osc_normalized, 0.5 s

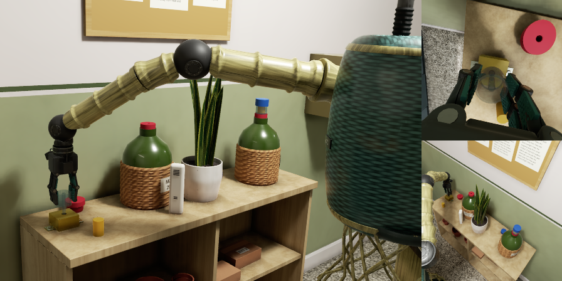R 994 -208 104, 1 0 -100, -79 -61 -1, 48. Camera 489 1202 667, 2 -97 -24, -100 -3 5

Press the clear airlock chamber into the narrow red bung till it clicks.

[-0.189, -0.220, 0.574, 0.000, 0.000, 0.000, 0.30]
